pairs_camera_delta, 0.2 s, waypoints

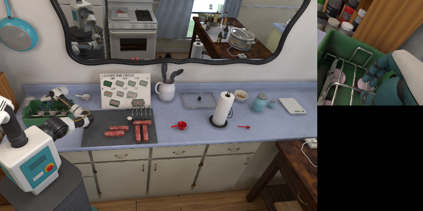R -873 21 1680, -33 75 57, -94 -31 -13, 14, tips 15 32 124, 24 61 125, 6 61 125, -10 40 66, -21 39 59. Base. Camera 1312, 7 -74 -66

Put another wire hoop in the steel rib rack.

position x=+9 y=-28 z=-20 rotation rx=+0.4 ry=-0.9 rz=-0.4 grip=+1 thumb thumb_x=+0 thumb_y=+0 thumb_z=+0 index index_x=+0 index_y=+0 index_z=+0 middle middle_x=+0 middle_y=+1 middle_z=-1 ring ring_x=+0 ring_y=+0 ring_z=+0 little little_x=+0 little_y=+0 little_z=+0 | base forward=+0 left=+0 turn_left=+0.0
